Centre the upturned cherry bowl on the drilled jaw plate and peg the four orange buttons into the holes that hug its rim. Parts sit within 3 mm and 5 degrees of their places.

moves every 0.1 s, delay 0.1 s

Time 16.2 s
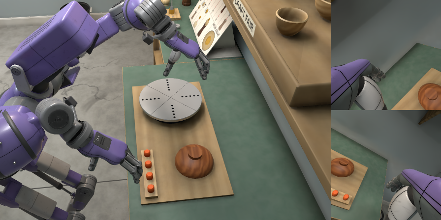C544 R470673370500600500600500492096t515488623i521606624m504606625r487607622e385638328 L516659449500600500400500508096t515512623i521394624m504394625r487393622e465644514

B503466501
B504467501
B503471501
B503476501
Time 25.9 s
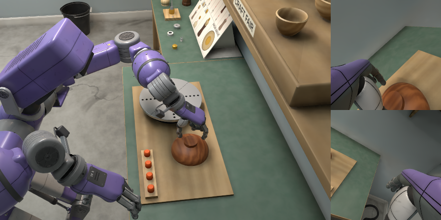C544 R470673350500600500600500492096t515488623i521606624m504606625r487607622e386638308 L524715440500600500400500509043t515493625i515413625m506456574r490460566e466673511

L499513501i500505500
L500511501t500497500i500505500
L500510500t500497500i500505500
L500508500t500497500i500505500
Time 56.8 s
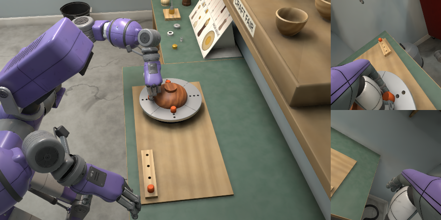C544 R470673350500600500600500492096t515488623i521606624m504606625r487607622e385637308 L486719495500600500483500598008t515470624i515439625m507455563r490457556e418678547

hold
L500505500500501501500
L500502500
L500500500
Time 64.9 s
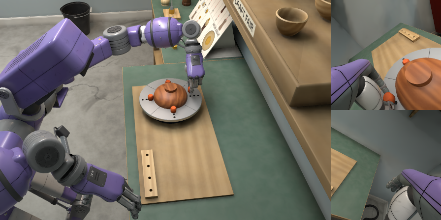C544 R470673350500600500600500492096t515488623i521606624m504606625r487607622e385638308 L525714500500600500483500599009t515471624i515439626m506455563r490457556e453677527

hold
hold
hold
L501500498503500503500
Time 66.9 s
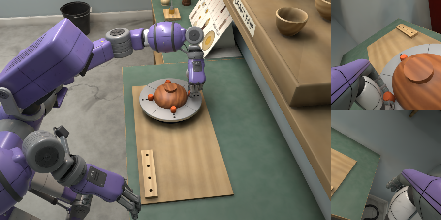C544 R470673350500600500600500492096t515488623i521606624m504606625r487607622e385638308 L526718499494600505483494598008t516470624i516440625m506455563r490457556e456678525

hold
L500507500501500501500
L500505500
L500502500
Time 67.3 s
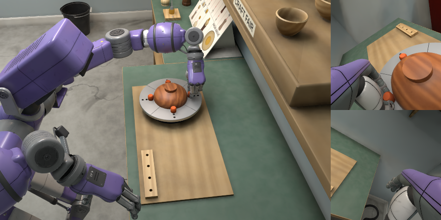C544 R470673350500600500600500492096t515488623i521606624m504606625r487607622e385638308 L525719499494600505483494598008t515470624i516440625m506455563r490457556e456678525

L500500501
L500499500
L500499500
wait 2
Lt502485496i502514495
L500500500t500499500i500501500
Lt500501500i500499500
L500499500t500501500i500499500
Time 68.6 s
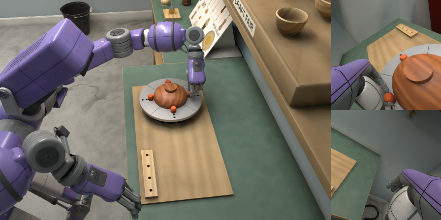C544 R470673350500600500600500492096t515488623i521606624m504606625r487607622e385638308 L525717500494600505483494598013t515474624i516436626m506455563r490457556e456678525

L492473499t500516500i499483500m500500506r500503507
L485467497t500517500i500483500m500500506r500501506
L477463495t500511500i500488500m500501505r500500504
L471463493m500501504
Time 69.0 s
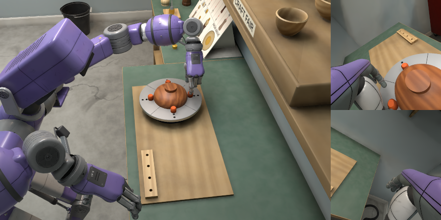C544 R470673350500600500600500492096t515488623i521606624m504606625r487607622e385638308 L522707499494600506483494598039t515490624i515417626m506456570r490460563e454673526

L468465492r500500501
L468470493r500500501
L471482494e482494513
L477493495
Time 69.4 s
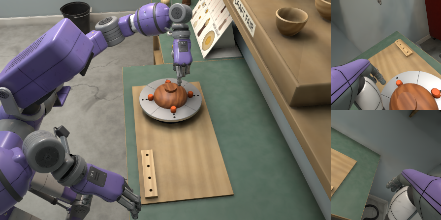C544 R470673350500600500600500492096t515488623i521606624m504606625r487607622e385638308 L508692496494600506483493598047t515496624i515411625m506457574r490460566e444669534

L487492497
L496486498
L500486499
L500490500
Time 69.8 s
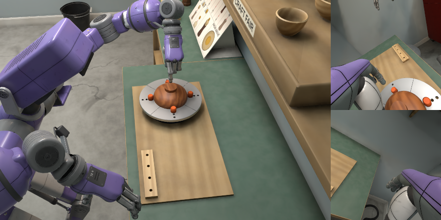C544 R470673350500600500600500492096t515488623i521606624m504606625r487607622e385637308 L503687495494600505483494598047t515496624i515411625m506457574r490460566e443668535

hold
hold
hold
hold
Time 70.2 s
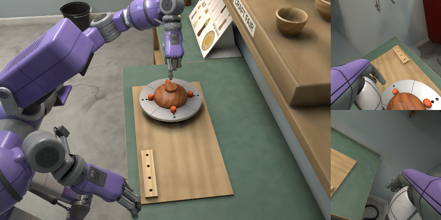C544 R470673350500600500600500492096t515488623i521606624m504606625r487607622e385637308 L503686495494600505483494598047t515496624i515411625m506457574r490460566e443668535

hold
hold
hold
hold
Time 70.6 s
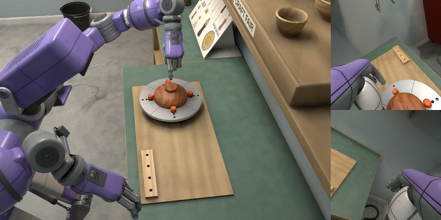C544 R470673350500600500600500492096t515488623i521606624m504606625r487607622e385637308 L503686495494600505483494598047t515496624i515411625m506457574r490460566e443668535

hold
hold
hold
hold
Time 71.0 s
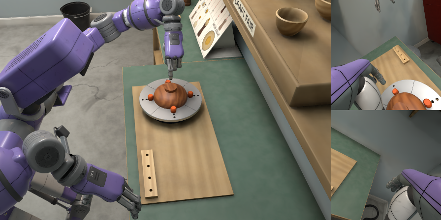C544 R470673350500600500600500492096t515488623i521606624m504606625r487607622e385637308 L503686495494600505483494598047t515496624i515411625m506457574r490460566e443668535

done
